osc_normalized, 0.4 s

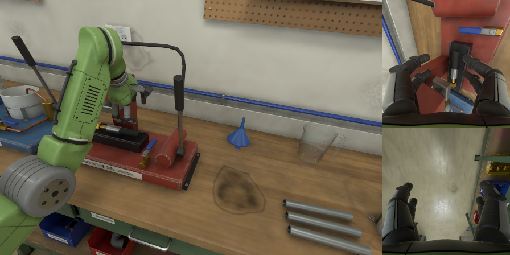R 626 115 959, 0 0 -100, 0 100 0, 126, tips 18 -74 147, 18 74 147, -18 74 147, -18 -74 147. L 144 720 1086, -5 54 -84, 1 -84 -54, 64, tips 18 40 146, 18 -40 146, -18 -40 147, -18 45 146. Camera 458 204 1379, -18 84 -51, 96 26 8

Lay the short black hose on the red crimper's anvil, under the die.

[-0.002, -0.014, -0.004, 0.000, 0.000, -0.001, -1.00, 0.000, 0.000, 0.000, 0.000, 0.000, 0.000, 0.000, 0.000, 0.000, 0.000, 0.000, 0.000, 0.010, -0.013, 0.011, 0.000, 0.000, -0.001, 0.00, 0.000, -0.002, -0.001, 0.000, 0.001, -0.002, 0.000, 0.000, -0.005, 0.000, 0.000, 0.005]
